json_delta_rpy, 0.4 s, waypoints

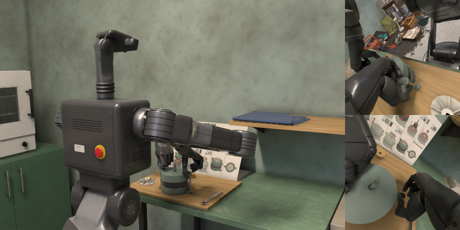R 412 -92 104, 1 0 -100, 99 -17 1, 12, tips 17 28 106, 18 66 108, 7 43 74, -10 41 65, -22 40 58. L 403 66 104, 0 0 -100, 60 80 0, 12, tips 17 -28 106, 17 -66 108, 6 -43 74, -10 -41 63, -22 -40 58. Base. Camera -832 -853 595, 82 56 -15, 56 -83 -2

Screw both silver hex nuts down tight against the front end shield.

{"right": {"position": {"x": 0.9, "y": 0.5, "z": -0.1}, "rotation": {"roll": 0.0, "pitch": 0.1, "yaw": 15.9}, "thumb": {"thumb_x": -0.1, "thumb_y": -0.1, "thumb_z": 0.2}, "index": {"index_x": 0.0, "index_y": -0.3, "index_z": 0.0}, "middle": {"middle_x": 0.0, "middle_y": 0.4, "middle_z": -0.2}, "ring": {"ring_x": 0.0, "ring_y": 0.1, "ring_z": 0.6}, "little": {"little_x": 0.0, "little_y": -0.9, "little_z": 1.6}}, "left": {"position": {"x": -0.1, "y": 1.0, "z": -0.1}, "rotation": {"roll": 0.0, "pitch": 0.1, "yaw": 5.3}, "grip": 0.12, "thumb": {"thumb_x": 0.3, "thumb_y": 0.5, "thumb_z": 0.0}, "index": {"index_x": -0.1, "index_y": 0.0, "index_z": -0.5}, "middle": {"middle_x": 0.0, "middle_y": 0.0, "middle_z": -0.5}, "ring": {"ring_x": 0.0, "ring_y": 1.1, "ring_z": 2.0}, "little": {"little_x": 0.5, "little_y": 0.1, "little_z": 1.9}}, "base": {"forward": -0.1, "left": -0.1, "turn_left": 0.0}}
